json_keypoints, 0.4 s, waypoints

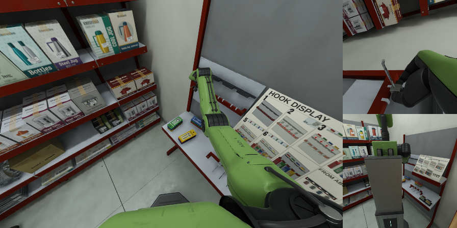R 793 -264 432, 36 -54 -76, 84 55 0, 5, tips 16 33 124, 16 61 125, 6 45 63, -10 43 55. Base. Head -6 50. Camera 127 -8 915, 63 -6 -77, -10 -99 0
{"arm": {"points": [750.2, -199.2, 523.1, 782.6, -271.4, 432.0, 803.5, -257.6, 432.0], "thumb": [16.0, 33.2, 124.1], "index": [16.2, 61.5, 125.4], "middle": [6.4, 44.9, 62.6], "ring": [-10.3, 43.4, 55.3]}, "base": [0.0, 0.0, 0.000], "head": [-0.101, 0.878]}

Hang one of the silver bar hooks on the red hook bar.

{"arm": {"points": [750.6, -202.1, 509.1, 785.8, -273.7, 419.0, 802.6, -262.8, 419.0], "thumb": [17.1, 42.3, 121.4], "index": [17.3, 52.3, 122.6], "middle": [6.4, 44.9, 62.5], "ring": [-10.2, 43.5, 55.2]}}
